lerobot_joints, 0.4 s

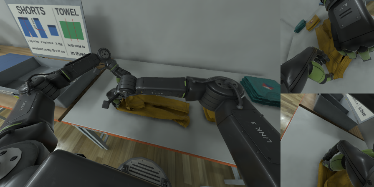R joints 90 -7 -94 89 -111 54 -145, 363 238 26, 0 -1 -100, 36 93 -1, 0, tips 15 38 125, 21 52 126, 7 53 127, -13 48 122, -28 49 109. L joints 74 53 -68 85 113 -79 -63, 486 227 42, 0 -2 -100, 3 100 -2, 38, tips 15 -20 124, 21 -74 126, 3 -74 125, -13 -73 122, -28 -76 109. Torso joints 291. Base. Camera 99 24 459, 65 18 -73, 27 -96 0
{"right_j1.pos": 89.6, "right_j2.pos": -7.5, "right_j3.pos": -94.3, "right_j4.pos": 89.4, "right_j5.pos": -110.8, "right_j6.pos": 54.2, "right_j7.pos": -145.1, "right_grip.pos": 0, "right_thumb_x.pos": 14.8, "right_thumb_y.pos": 37.6, "right_thumb_z.pos": 125.4, "right_index_x.pos": 21.2, "right_index_y.pos": 51.6, "right_index_z.pos": 126.0, "right_middle_x.pos": 6.9, "right_middle_y.pos": 52.8, "right_middle_z.pos": 126.8, "right_ring_x.pos": -13.0, "right_ring_y.pos": 47.6, "right_ring_z.pos": 121.9, "right_little_x.pos": -27.6, "right_little_y.pos": 48.6, "right_little_z.pos": 109.1, "left_j1.pos": 74.2, "left_j2.pos": 52.9, "left_j3.pos": -68.4, "left_j4.pos": 85.2, "left_j5.pos": 113.3, "left_j6.pos": -79.5, "left_j7.pos": -62.6, "left_grip.pos": 40, "left_thumb_x.pos": 14.8, "left_thumb_y.pos": -20.1, "left_thumb_z.pos": 124.4, "left_index_x.pos": 21.2, "left_index_y.pos": -73.5, "left_index_z.pos": 125.8, "left_middle_x.pos": 3.5, "left_middle_y.pos": -73.5, "left_middle_z.pos": 125.3, "left_ring_x.pos": -12.9, "left_ring_y.pos": -73.4, "left_ring_z.pos": 121.6, "left_little_x.pos": -27.9, "left_little_y.pos": -75.6, "left_little_z.pos": 109.2, "t1.pos": 290.6, "forward.pos": 0.0, "left.pos": 0.0, "turn_left.pos": 0.0}

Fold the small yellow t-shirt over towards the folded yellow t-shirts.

{"right_j1.pos": 89.6, "right_j2.pos": -7.5, "right_j3.pos": -94.3, "right_j4.pos": 89.4, "right_j5.pos": -110.8, "right_j6.pos": 54.2, "right_j7.pos": -145.1, "right_grip.pos": 0, "right_thumb_x.pos": 19.9, "right_thumb_y.pos": 75.5, "right_thumb_z.pos": 106.2, "right_index_x.pos": 18.9, "right_index_y.pos": 30.6, "right_index_z.pos": 115.9, "right_middle_x.pos": 5.1, "right_middle_y.pos": 39.5, "right_middle_z.pos": 119.5, "right_ring_x.pos": -12.9, "right_ring_y.pos": 47.4, "right_ring_z.pos": 121.8, "right_little_x.pos": -27.5, "right_little_y.pos": 48.5, "right_little_z.pos": 109.1, "left_j1.pos": 71.6, "left_j2.pos": 53.2, "left_j3.pos": -68.4, "left_j4.pos": 85.6, "left_j5.pos": 112.8, "left_j6.pos": -77.1, "left_j7.pos": -63.7, "left_grip.pos": 40, "left_thumb_x.pos": 14.6, "left_thumb_y.pos": -19.6, "left_thumb_z.pos": 124.4, "left_index_x.pos": 21.3, "left_index_y.pos": -73.6, "left_index_z.pos": 125.8, "left_middle_x.pos": 3.5, "left_middle_y.pos": -73.6, "left_middle_z.pos": 125.2, "left_ring_x.pos": -12.8, "left_ring_y.pos": -73.2, "left_ring_z.pos": 121.9, "left_little_x.pos": -27.5, "left_little_y.pos": -75.1, "left_little_z.pos": 109.2, "t1.pos": 290.6, "forward.pos": -0.1, "left.pos": 0.1, "turn_left.pos": 0.0}
